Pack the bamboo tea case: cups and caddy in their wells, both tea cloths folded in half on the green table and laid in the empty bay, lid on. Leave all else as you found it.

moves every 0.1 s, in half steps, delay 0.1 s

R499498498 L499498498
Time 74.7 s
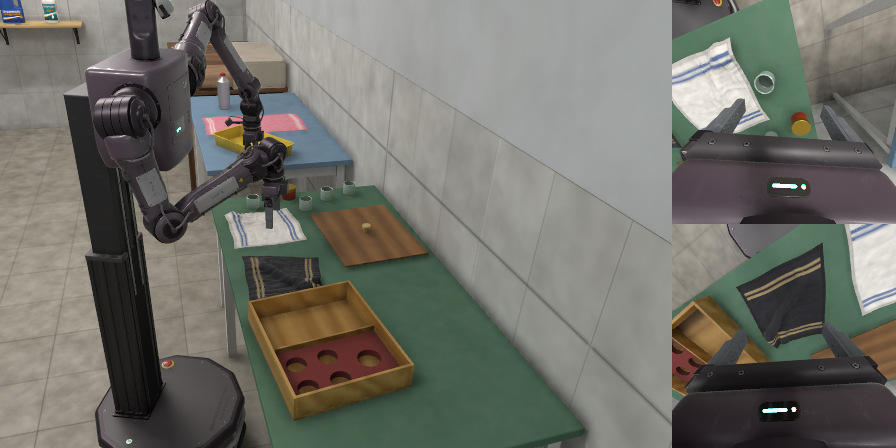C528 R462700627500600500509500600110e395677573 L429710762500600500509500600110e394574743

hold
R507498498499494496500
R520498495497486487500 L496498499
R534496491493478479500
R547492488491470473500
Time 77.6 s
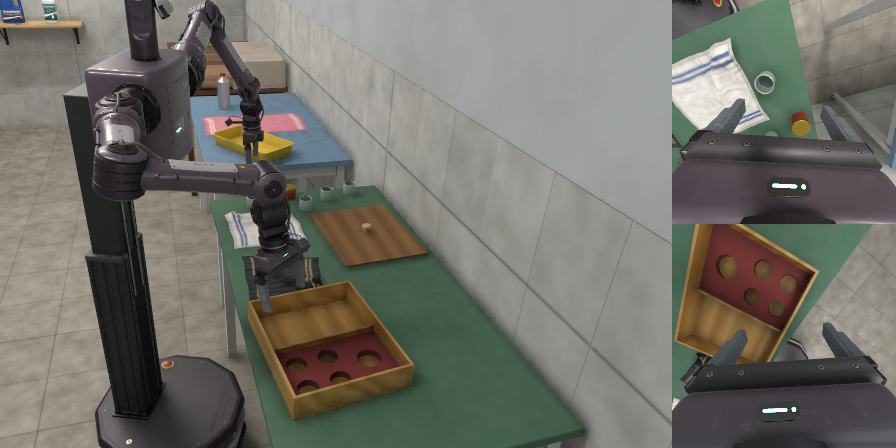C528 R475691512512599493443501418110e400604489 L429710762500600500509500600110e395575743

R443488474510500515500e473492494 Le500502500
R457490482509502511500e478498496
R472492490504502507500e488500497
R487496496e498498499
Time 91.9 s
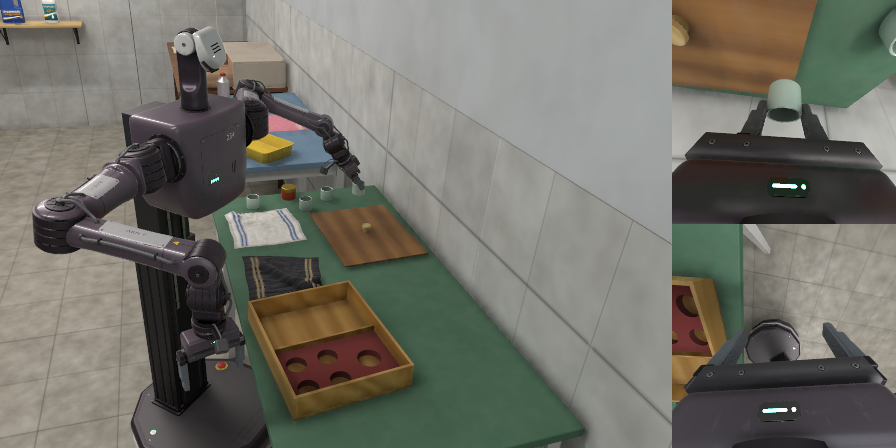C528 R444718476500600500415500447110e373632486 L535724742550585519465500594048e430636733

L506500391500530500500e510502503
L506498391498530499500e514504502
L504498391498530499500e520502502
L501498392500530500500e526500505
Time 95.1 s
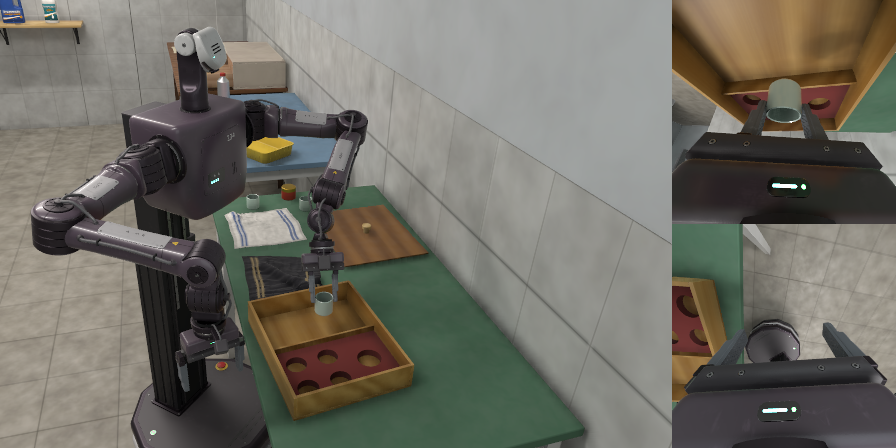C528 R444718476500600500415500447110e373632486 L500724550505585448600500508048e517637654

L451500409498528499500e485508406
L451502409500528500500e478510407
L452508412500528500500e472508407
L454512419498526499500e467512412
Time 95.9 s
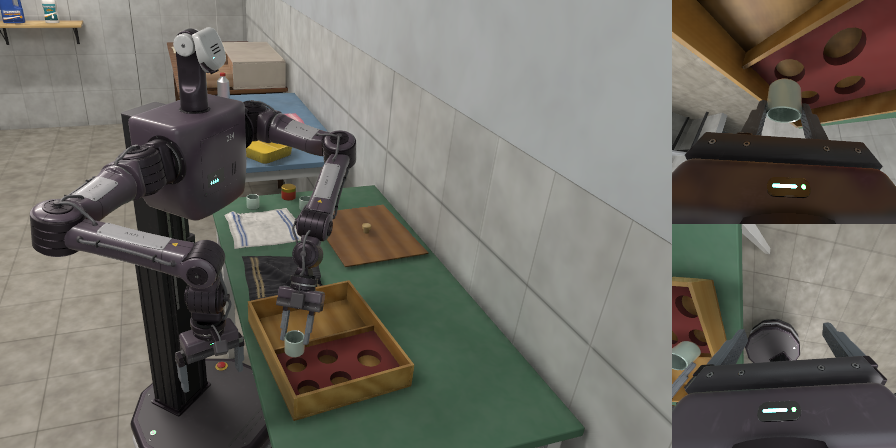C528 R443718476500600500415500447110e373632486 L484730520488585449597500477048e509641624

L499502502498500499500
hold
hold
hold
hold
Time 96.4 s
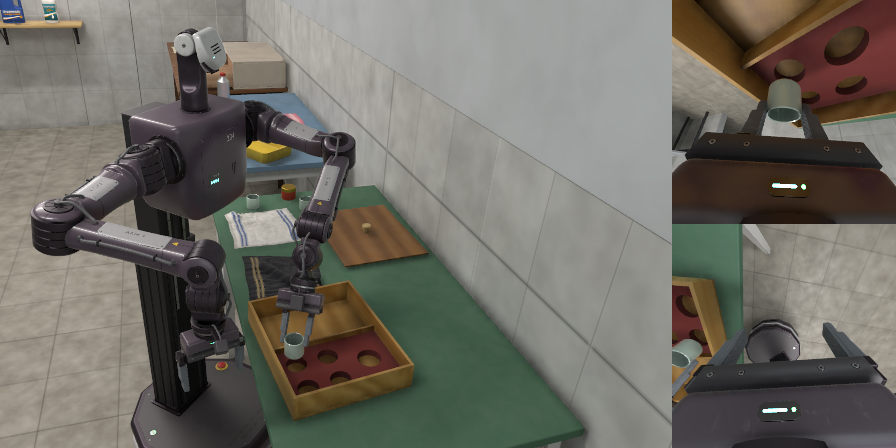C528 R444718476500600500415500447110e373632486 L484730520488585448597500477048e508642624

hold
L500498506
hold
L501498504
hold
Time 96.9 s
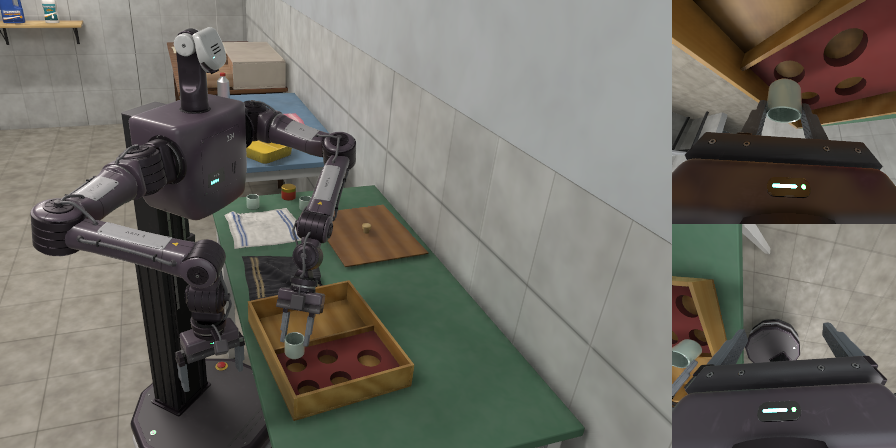C528 R444718476500600500415500447110e373632486 L485730520488585448597500477048e509642624

hold
L504518499499500502500
L507540496
L505544497
L502538501
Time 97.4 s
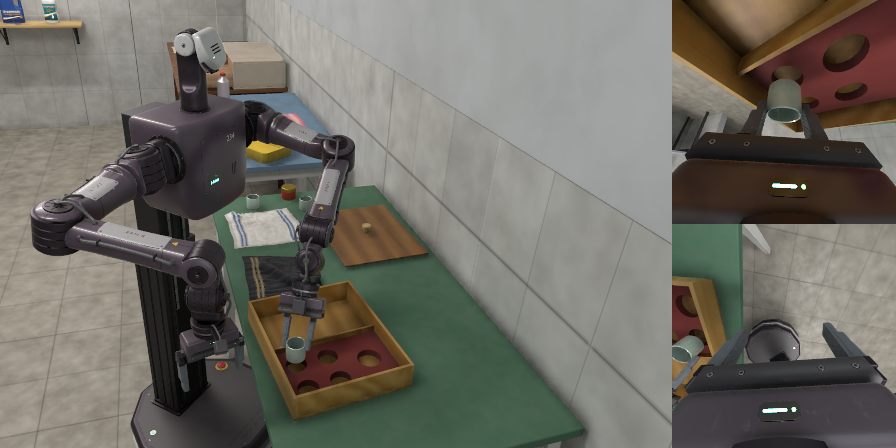C528 R444718476500600500415500447110e373632486 L486736519487585449597501477048e507646623

L499532502
L497526503500500500512e491512489
L499514504
hold
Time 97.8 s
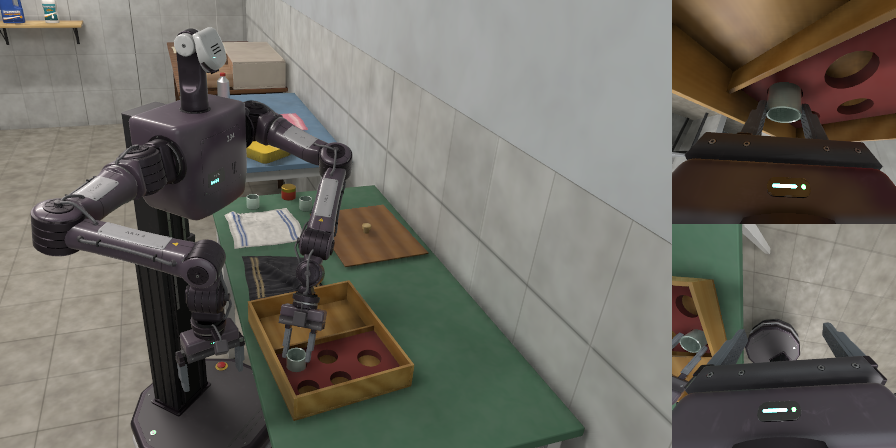C528 R444718476500600500415500447110e373632486 L486743519487585449597501477048e506649621

L499500502
hold
hold
hold
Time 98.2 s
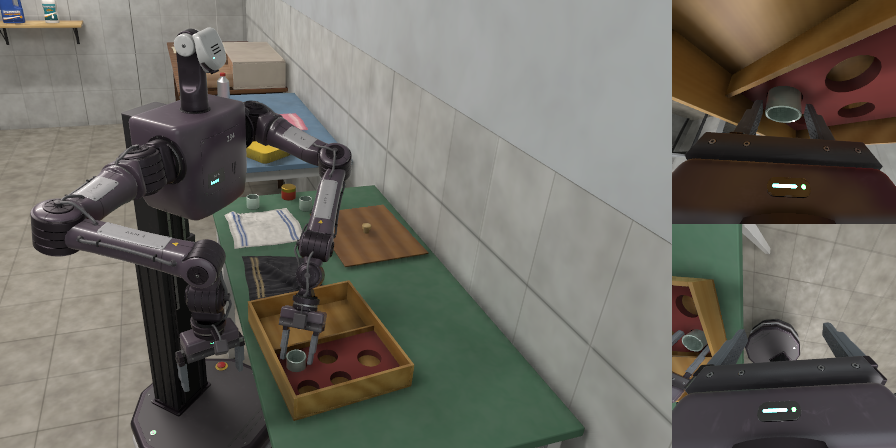C528 R444718476500600500415500447110e373632486 L486744519487585449597501477060e506649621

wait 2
L499480504
L499458504
L501440502
L501430502
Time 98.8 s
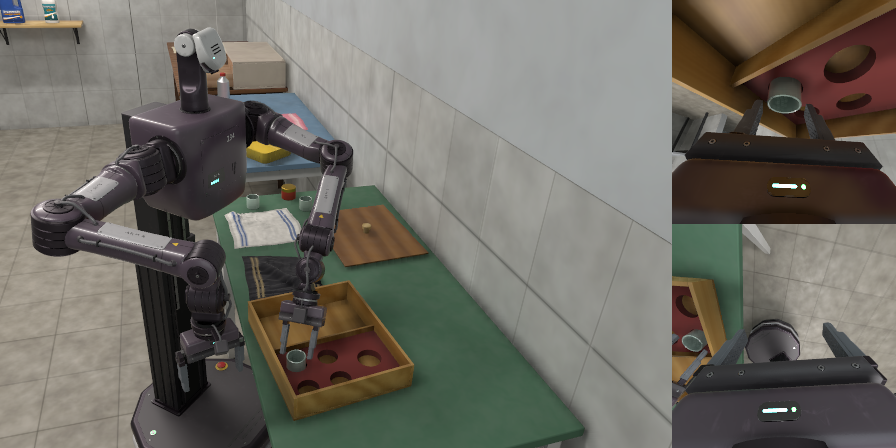C528 R444718476500600500415500447110e373632486 L486738519488585449597501477060e507647622

L499438504e507464504
L499456504e502472499
L498476501
hold
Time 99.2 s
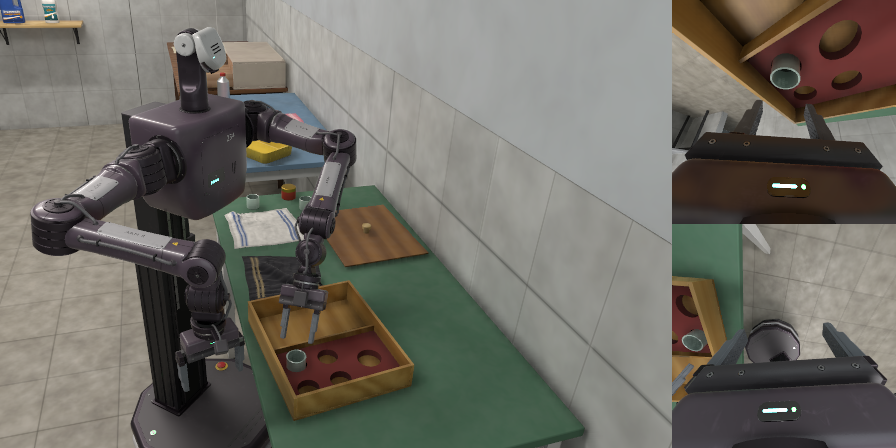C528 R444718476500600500415500447110e373632486 L486726519488585449597500477060e509639624

hold
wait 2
L499498504
L498500506500504500500
L499500510499506502500
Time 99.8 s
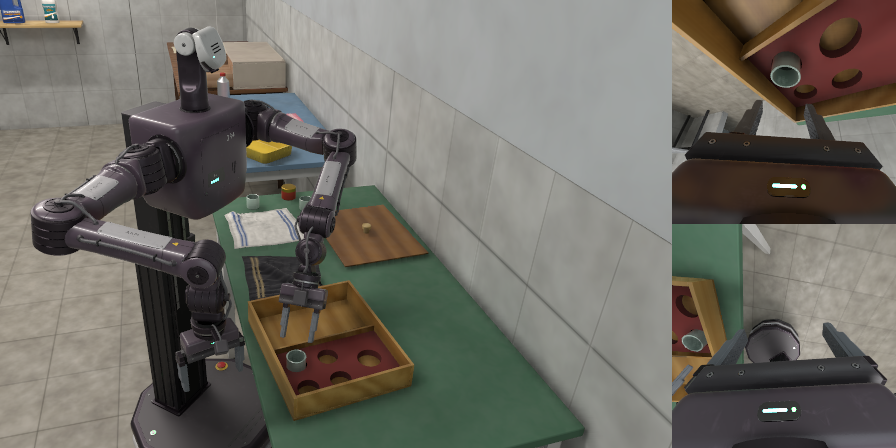C528 R444718476500600500415500447110e373632486 L486726519487585449597501477060e509639624

L500502515497506503500e506518514
L501504519497510503500e507526519
L502504523496512505500e508526523
L502504523496514507500e507528527
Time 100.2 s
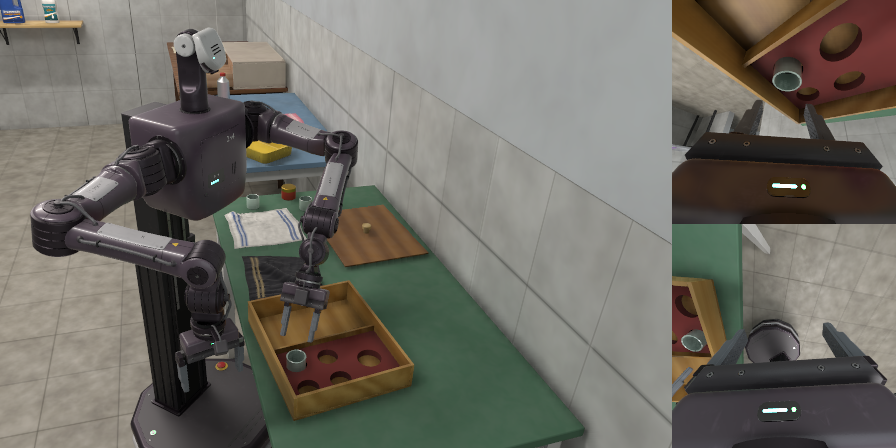C528 R444718476500600500415500447110e373632486 L486727522482584449595503470060e511643629

L502506530494516507500e507536533
L507506533492518506500e507536541
L510508540490520506500e506538545
R499498504 L512508545488520507500e504540551
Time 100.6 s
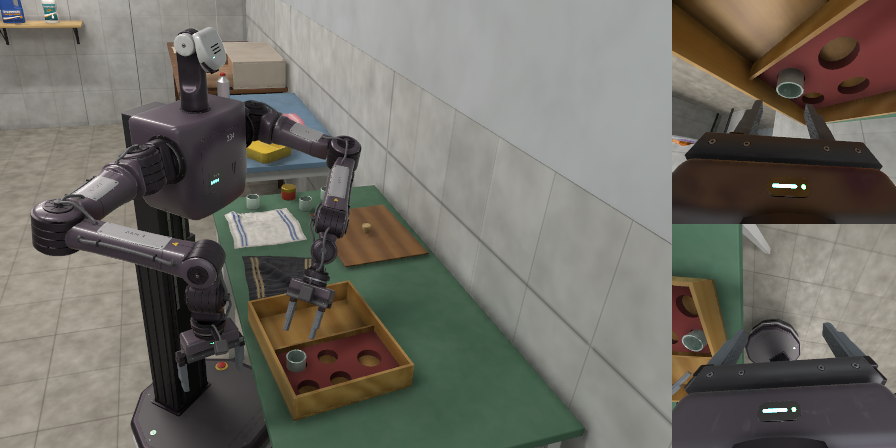C528 R444718476500600500415500447110e373632486 L487729529471580448591505458060e513651639

L515508550484522506500e502540559
L519508557482522503500e499540564
L523510565479522502500e495540569
L528510572475522499500e490540574
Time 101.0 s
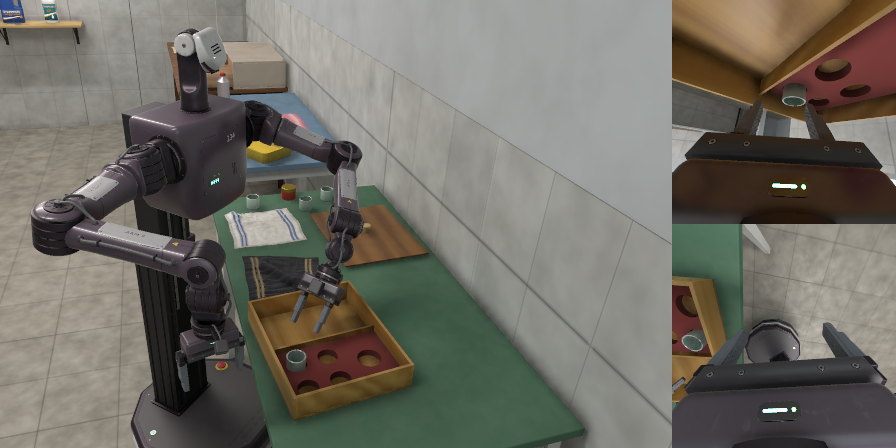C528 R444718476500600500415500447110e373632486 L491731540459572444582502443060e513660654

L532512580474520497500e484538579
L535512589473520494500e481532582
L537514598472518490500e476526585
L539512606468518487500e469520589
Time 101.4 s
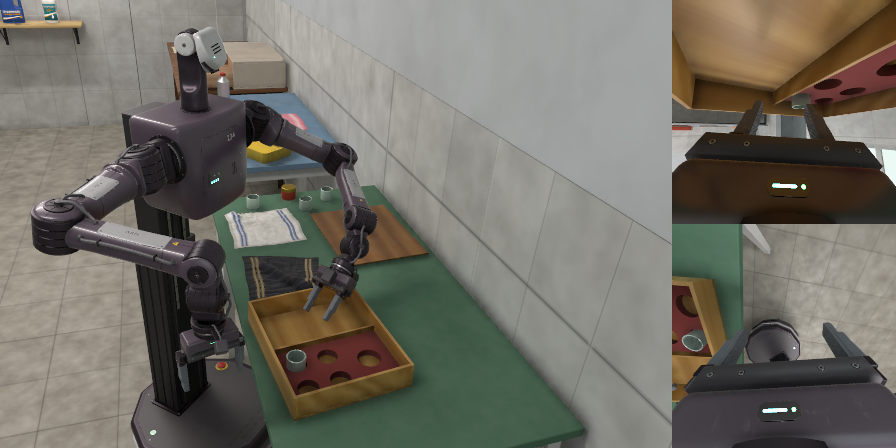C528 R444718476500600500415500447110e373632486 L499734558452562437572487432060e508667673

L538510615468518483500e467512586
L538508623469516477500e465502588
L535504628470516473500e461492587
L531510642475516470500e460484582
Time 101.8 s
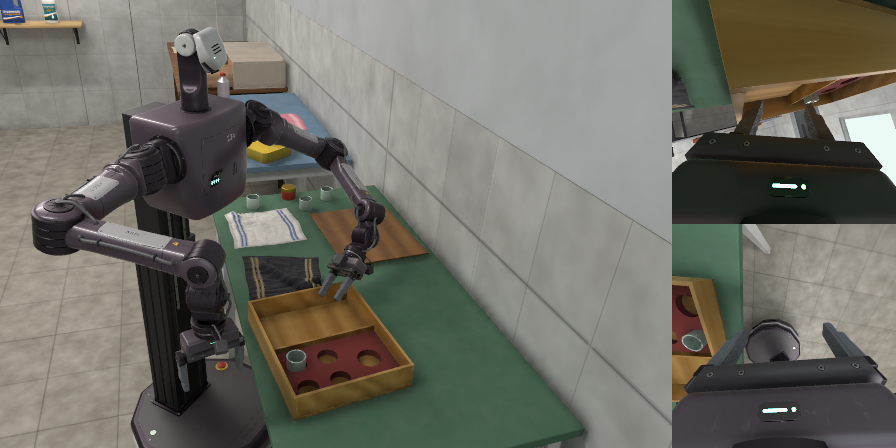C528 R443718476500600501415500447110e373632486 L507734582453552429559459431059e500667693

L530516652477518464500e459476578
L526518653478520461500e460470570
L520516649480522459500e462464562
L517510646483522458500e463456558
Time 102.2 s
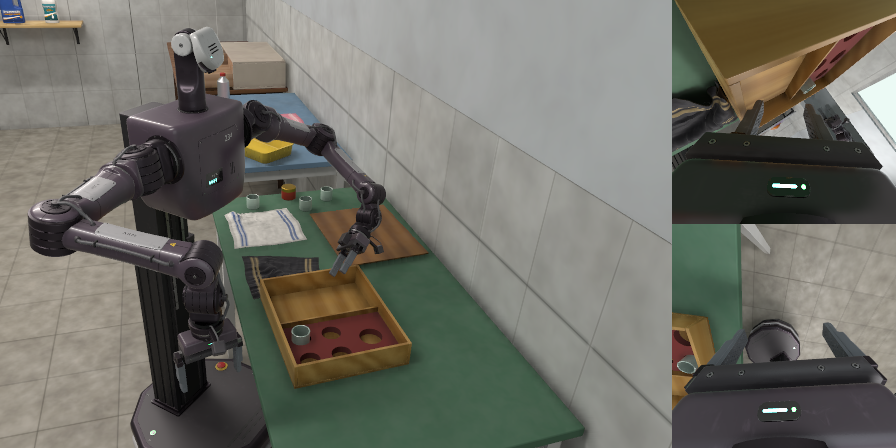C528 R443718475500600501415501447110e373632486 L512732606456550426539436434058e493662706

L513500639483524456500e467450551
L507486631483528456500e474444542
L504470618485530456500e476440535
L501462608489530457500e477436529
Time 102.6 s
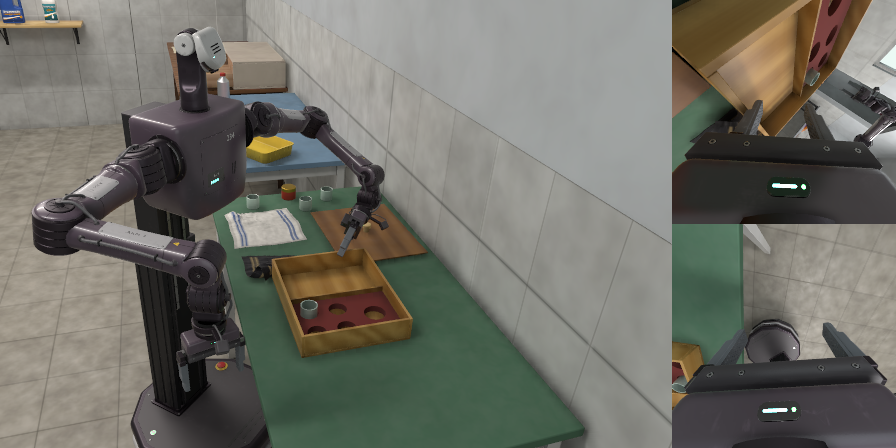C528 R444718476500600500415500447110e373632486 L516729638459554426499419442059e484647720

L497458599490532460500e482436520
L492490616505528466500
L483544670534518476500
L475564715552510484500
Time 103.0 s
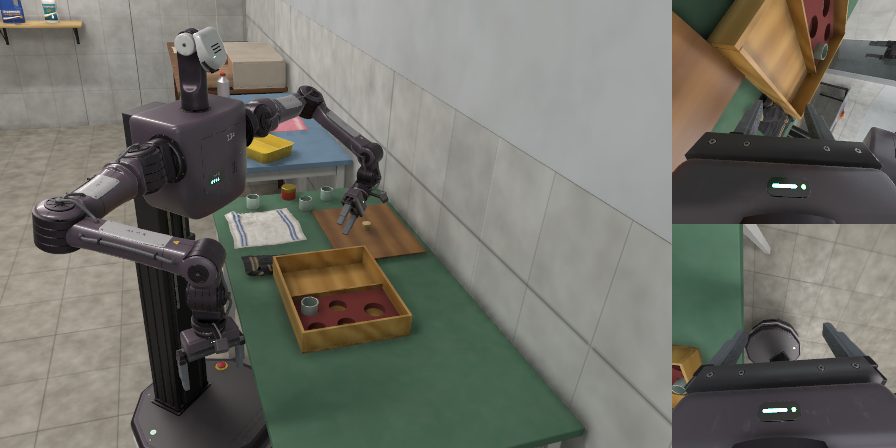C528 R444717476500600500415500447110e373632486 L515725664461566436465425444060e480631724

L469546730557512489500
L465518727557514491500
L465492714555516495500e503432482
L469468699553520496500
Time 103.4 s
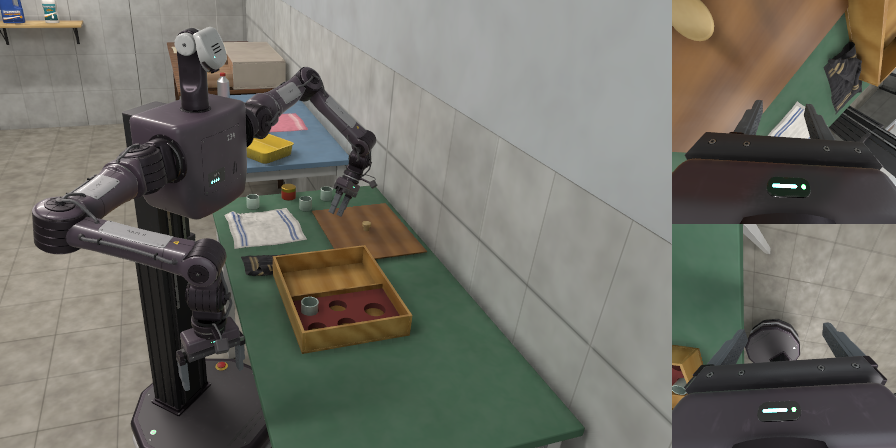C528 R444717476500600500415500447110e373632486 L509733714463589472453456423060e480615722

L472452679548520499500
L478442660543520502500
L482436638537518502500
L485434618532516503500
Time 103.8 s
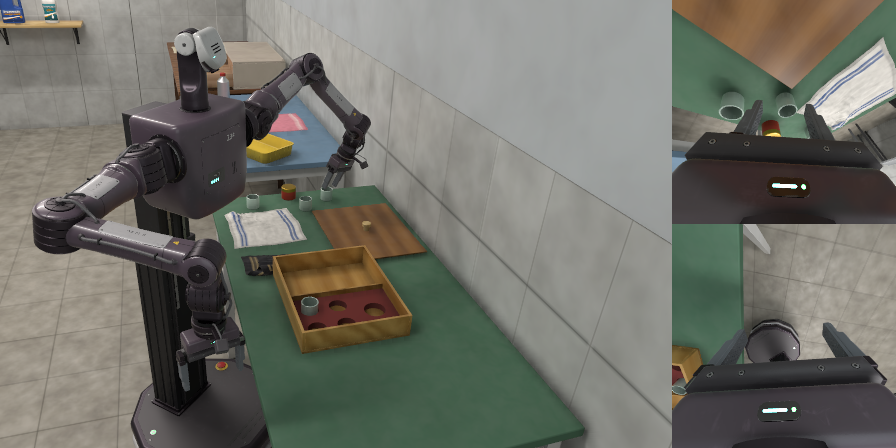C528 R444717476500600500415500447110e373632486 L504722752462592509441483421060e481605717

L489436597530514504500
L493442575524512505500e513476475
L494452557518510503500
L495464540514508502500
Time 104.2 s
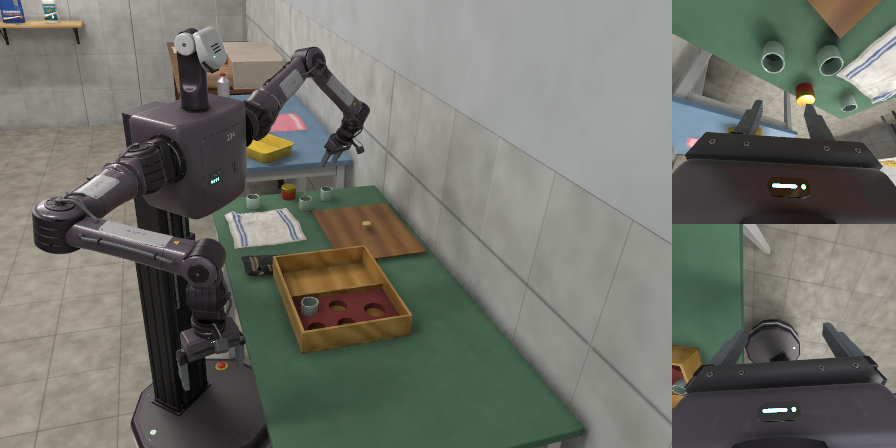C528 R444717476500600500415500447110e373632486 L502709772461587531434497425060e483599712

L495478524508504502500
hold
L498498501
hold
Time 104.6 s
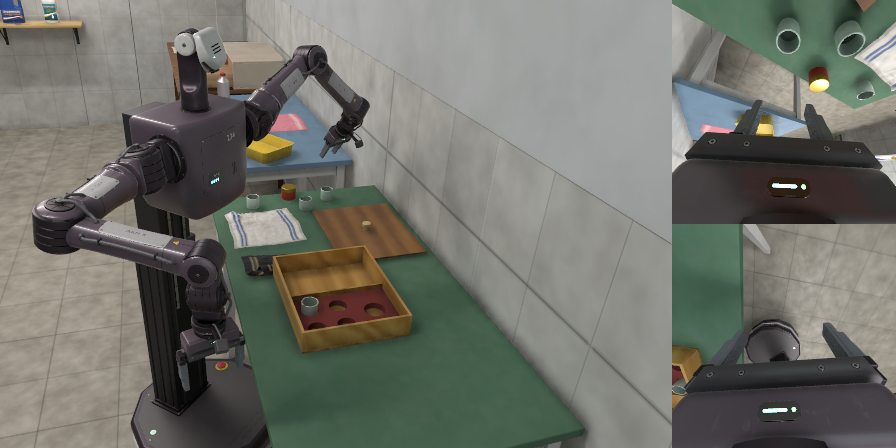C528 R444717476500600500415500447110e373632486 L502705776461585536432500427060e484599711

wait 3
L497500497
L495500495
hold
L496498499
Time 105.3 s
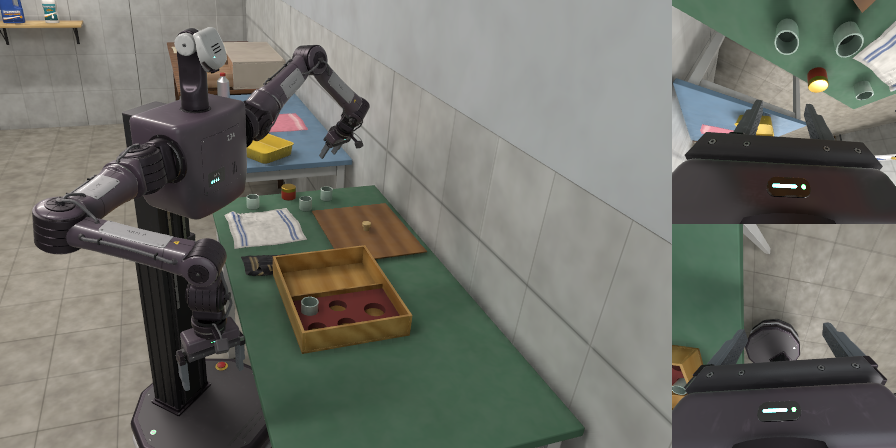C528 R444717476500600500415500447110e373632486 L502705775461585536432499427060e483598711

hold
hold
L498510499501500498503
L498528501501500498506
L498552501
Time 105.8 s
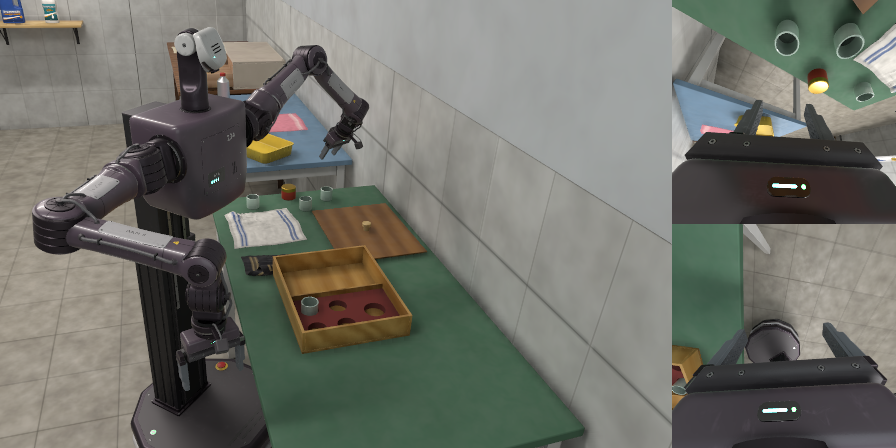C528 R444717476500600500415500447110e373632486 L502707775462585536432500427060e483599711

L498572501500500500511
L498588499
L500590500
L498574501
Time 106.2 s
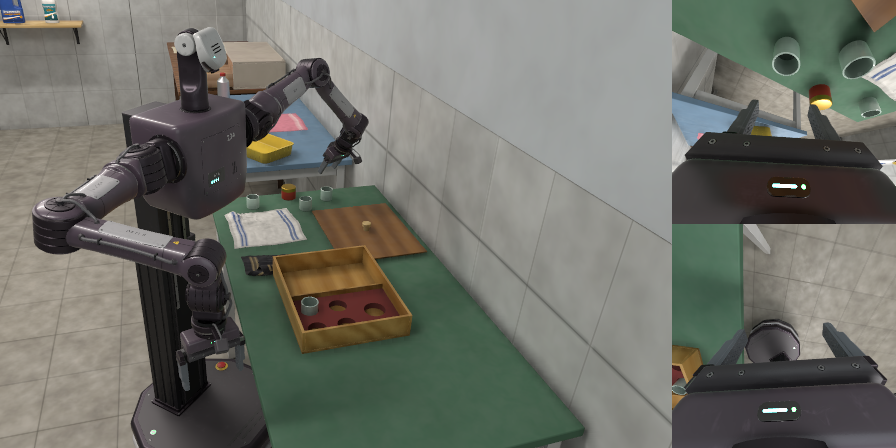C528 R444717476500600500415500447110e373632486 L502726776461585536432500427071e486614717

L498550501502502499500
L498524499
hold
hold
